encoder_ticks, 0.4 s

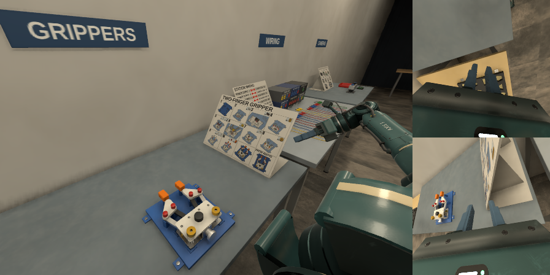R joints 113 112 -97 56 -54 86 -49, 264 -718 188, 73 31 -61, 8 -92 -37, 34. L joints 112 77 -97 117 -79 100 -80, 369 350 201, 0 0 -100, -86 51 0, 19. Torso joints 346. Base. Head -44 28. Camera 95 -63 502, 64 -61 -47, -69 -73 0
3335,3320,949,2690,1430,3027,1491,34,3319,2925,944,3378,1149,3190,1135,19,346,0,0,2048,1553,2369

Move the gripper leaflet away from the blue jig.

3385,3257,788,2582,1551,2975,1500,34,3318,2924,943,3378,1149,3190,1135,19,346,0,0,2048,1554,2369
